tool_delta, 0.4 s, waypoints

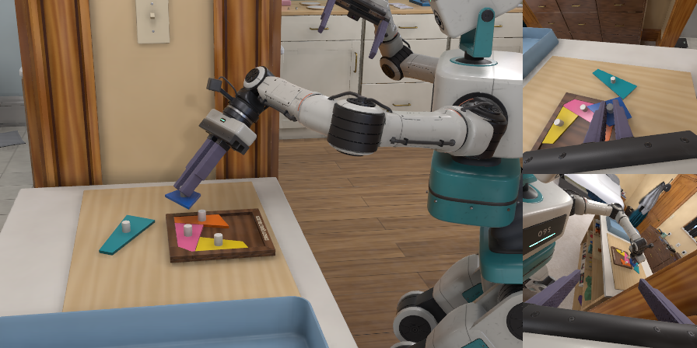R 213 293 1705, -30 52 -80, -90 -43 6, 128. L -148 517 1293, -59 72 -37, -53 0 85, 15. Base. Camera 1427, 0 35 94, 100 -1 0

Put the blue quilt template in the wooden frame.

R500500500 L484446495531500469485
